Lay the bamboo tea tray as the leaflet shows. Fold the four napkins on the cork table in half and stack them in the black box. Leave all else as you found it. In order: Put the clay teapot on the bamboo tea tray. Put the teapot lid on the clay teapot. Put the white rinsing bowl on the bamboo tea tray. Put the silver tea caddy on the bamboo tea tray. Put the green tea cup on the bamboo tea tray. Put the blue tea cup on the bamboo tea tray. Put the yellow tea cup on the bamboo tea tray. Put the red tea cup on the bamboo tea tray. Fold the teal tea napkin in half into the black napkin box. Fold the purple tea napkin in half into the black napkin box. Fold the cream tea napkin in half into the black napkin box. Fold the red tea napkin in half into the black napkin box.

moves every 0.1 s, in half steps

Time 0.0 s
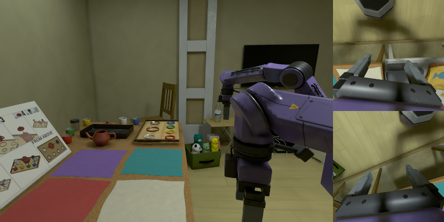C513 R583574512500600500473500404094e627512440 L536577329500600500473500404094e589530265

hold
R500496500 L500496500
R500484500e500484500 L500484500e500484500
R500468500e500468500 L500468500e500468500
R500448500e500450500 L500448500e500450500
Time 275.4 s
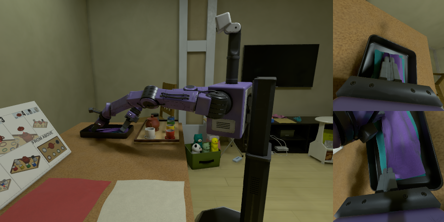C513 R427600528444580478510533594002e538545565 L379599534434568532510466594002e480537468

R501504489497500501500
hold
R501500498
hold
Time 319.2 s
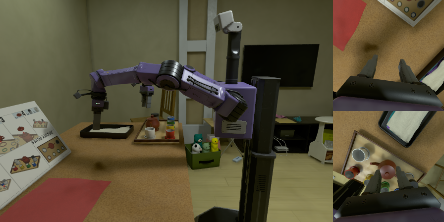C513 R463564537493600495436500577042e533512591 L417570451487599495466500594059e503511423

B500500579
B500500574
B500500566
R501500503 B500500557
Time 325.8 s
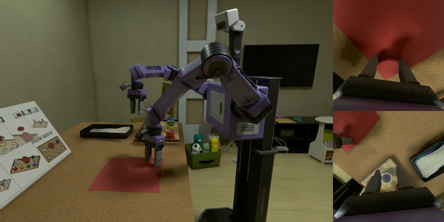C513 R457564495495600493416500554042e507512568 L482606439494600495435500576056e536499401

L562506550
L562506550
L562506550501498498500
L560506549
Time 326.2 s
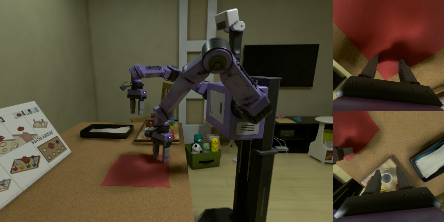C513 R457564495495600493416500554042e507512568 L491606447494600495434500575056e537495406

L559506548
L555506546501498498500
L549506541
L540506532
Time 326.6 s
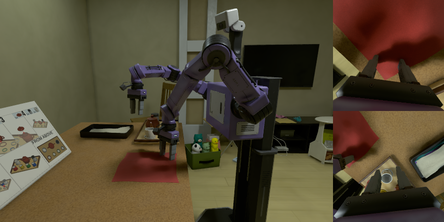C513 R457564495495600493416500554042e507512568 L498606453494600495434500575056e539491411

L530506524
L521506515
hold
hold
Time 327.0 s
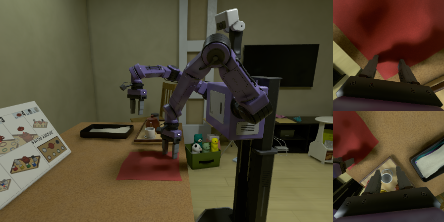C513 R457564495495600493416500554042e507512568 L500606455494600495434500575056e539490413

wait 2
R502500496500498500500 L503496499501498498500
R504502493500496500500 L500484496501494498497
R512506481500490500500 L490470479501488498500e518496469
R520512470500486500500 L482458461503480499500
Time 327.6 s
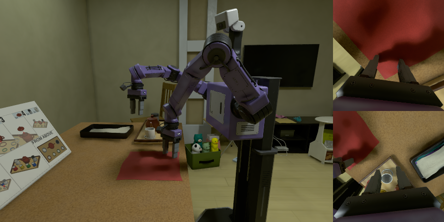C513 R457564494495600493415500552042e507512567 L500605455495600495432500573053e540490412

R530518455501480498500 L472458441503470499500
R535522444503478499500 L465466424503462499500
R539526437504474497500 L459472414503458499500
R540526435504474497500 L458476407501456498495
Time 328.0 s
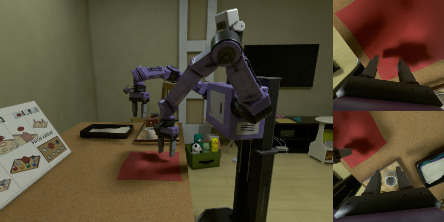C513 R462567486497600494410499543042e505513563 L496599445496600496420499560053e545489404

R541528433504474497500 L459478405501454498500
R543530434504474497500 L459480405501454498500
R544538437503474499500 L459484409503454499500
R544550440503474499500 L461490415503456499497
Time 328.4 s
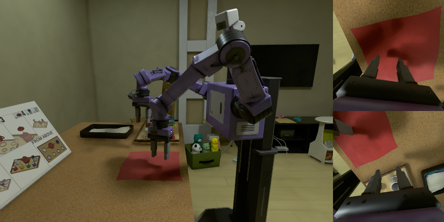C513 R468572476499600496404500530042e504514555 L489596431498600496408500540048e548490399

R543564446504474500500e486534457 L464496425503460499500
R543576450504476500500 L468504436503464499500
R542584458504478500500 L472510450503468499500
R539586464503480499500 L474512458503472499500
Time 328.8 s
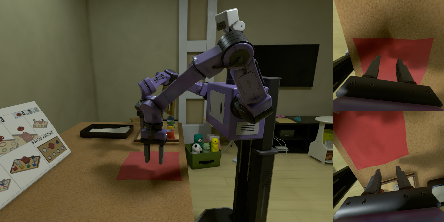C513 R475582468499600498401499517042e502519549 L484596420499600498402500520045e548492396

R536586469503480499500 L478514464503476499500
R532578472503482499500 L479512467503478499500
R528566476503486499500 L482510473503482499500
R521548481501490498500 L488508480
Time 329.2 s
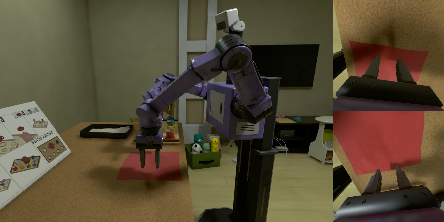C513 R480595464500600500400500507042e501525544 L481598415500600500400500508045e546494394

R512528490500494500500 L492506489500492500500
R506514496 L496502495500496500500
L498500499
hold
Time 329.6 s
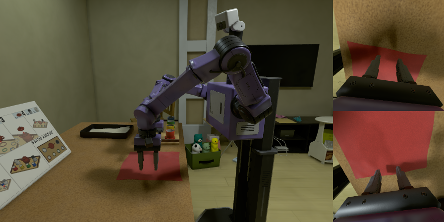C513 R481598462500600500400500505042e501526543 L479598413500600500400500504045e545495394

hold
hold
R500506500 L502506501
R502514501 L502514501
R502524501 L502524501
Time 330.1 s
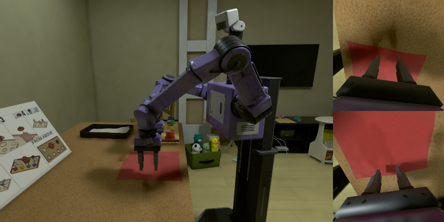C513 R482599462500600500400500505042e500527543 L480599413500600500400500504045e545495394

R502532501 L502532501
R502536501 L501536503
R502536501e495524497 L501536503
R504532502 L501532503
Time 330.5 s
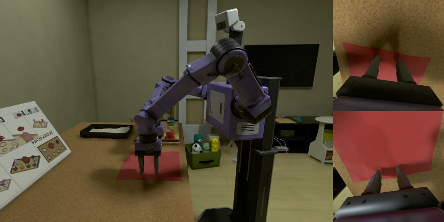C513 R482604462500600500400500505042e500529542 L480604413501600500400501504045e543497395

R502526501 L502526501e488514496
Le494510495
hold
R500506500 L502506501500500500497
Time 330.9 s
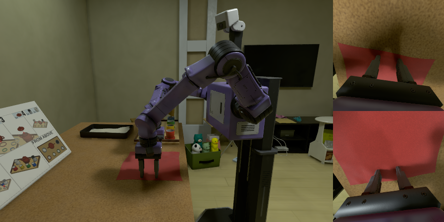C513 R482607463500600500400500505042e500531542 L480607414500600500400500504045e542498394

R500506500500500500503 L502506501501500498496
R500506500500500500503
L500506500
R500506500500500500497
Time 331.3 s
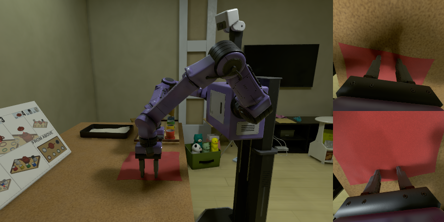C513 R482607463500600500400500505045e500531542 L480607414500600500400500504042e542498394

hold
hold
R500506500 L500506500500500500503
hold
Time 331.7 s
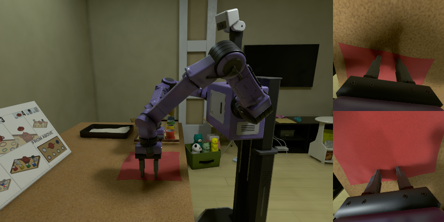C513 R482607463500600500400500505042e500531542 L480607414500600500400500504044e542498394

hold
L500506500501500498500
R500506500500500500503
hold
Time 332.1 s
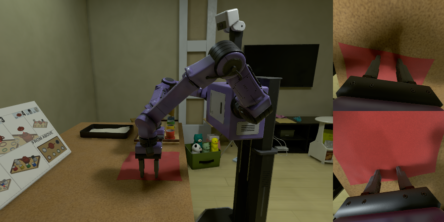C513 R482607463500600500400500505044e500531542 L480607414500600500400500504044e541498394

hold
R500506500500500500495 L500506500500500500494
hold
R497506501500500500497
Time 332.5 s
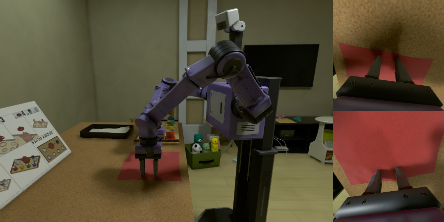C513 R483607463500600500400500505037e500531542 L480607414500600500400500505039e541498394

L500506500501500498500
R497506501500500500497 L500506500501500498496
hold
hold
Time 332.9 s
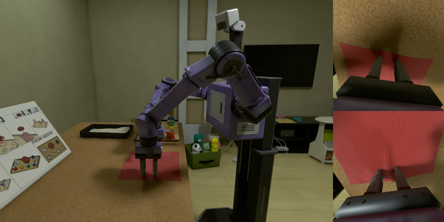C513 R482607463500600500400500505035e500531542 L480607414500600500400500505035e541498394

R497506501500500500496 L500506500501500498496
hold
hold
L501506498500500500497
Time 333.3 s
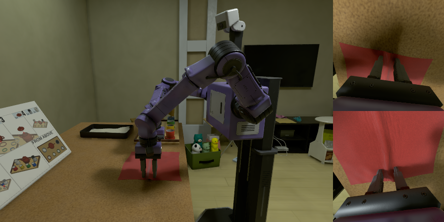C513 R482607463500600500400500505031e500531542 L480607414500600500400500505029e541498394

hold
hold
hold
R498506499500500500496 L501506498501500498497
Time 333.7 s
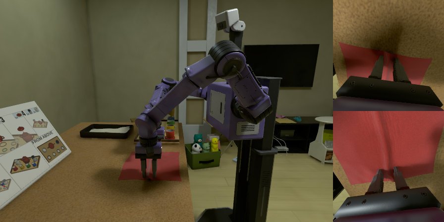C513 R482607463500600500400500505031e500531542 L480607414500600500400500505026e541498394

L500506500501500498496
R497506501500500500497
L500506500
R497506501500500500497 L500506500500500500497
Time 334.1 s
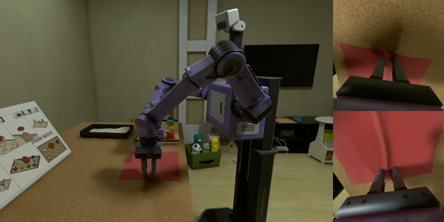C513 R482607463500600500400500505023e500531542 L480607414500600500400500505023e541498394

hold
hold
hold
R498506499500500500496 L500506500501500498496
hold
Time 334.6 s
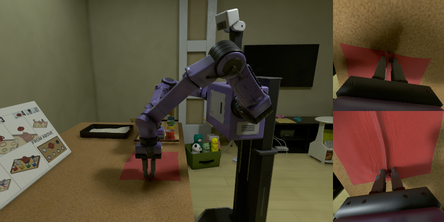C513 R482607463500600500400500505019e500531542 L480607414500600500400500505019e542498394

R498506499500500500495 L500506500501500498495
hold
R497506501500500500497
hold
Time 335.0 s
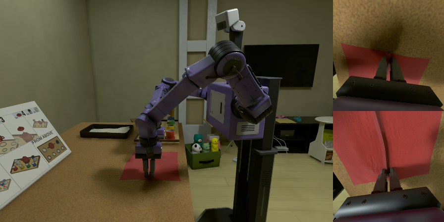C513 R482607463500600500400500505012e500531542 L480607414500600500400500505014e541498394

R497506501500500500496 L501506498500500500494
hold
R498506499500500500495 L501506498501500498495
hold
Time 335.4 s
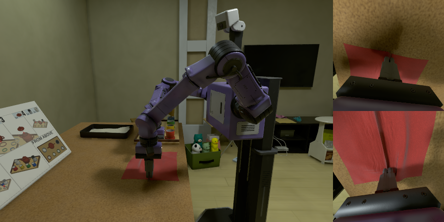C513 R482607463500600500400500505002e500531542 L480607414500600500400500505002e542498394

hold
hold
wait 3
R498498499 L498498499500500500500
R498488499 L498488499
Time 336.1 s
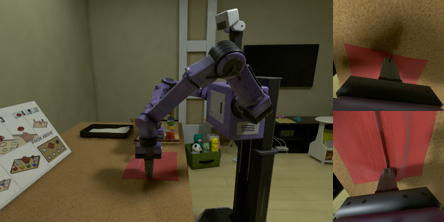C513 R482607463500600500400500505002e500531542 L480606414500600500400500505002e542498394

R498470499 L496470498
R498448499500502500500 L495450497499500502500
R496428498498504499500 L490428497496502503500
R496414495498506499500 L485414494495506502500
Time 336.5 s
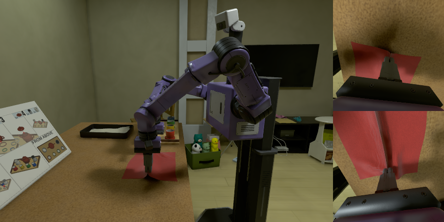C513 R482599462500600499400500506002e500527543 L479599413499600499400499505002e544496394

R491406491496508498500e510462503 L475406492494508504500
R486402488495512497500e511464501 L465404489491512504500
R480406483491516495500 L452406484487516507500
R475412478489522495500 L439410482485522508500
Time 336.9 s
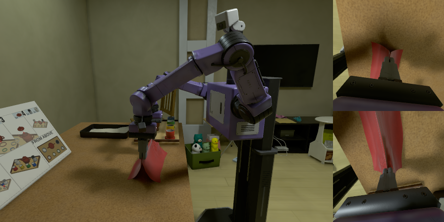C513 R480585460502600496401502512002e502522543 L474585412497600495401497512002e548492396

R472420472485526494500 L427418480483524511500
R469430468485528494500 L419428479482526513500
R466440465482530495500 L415438477481528515500
R465448462482532495500 L413446478480530517500
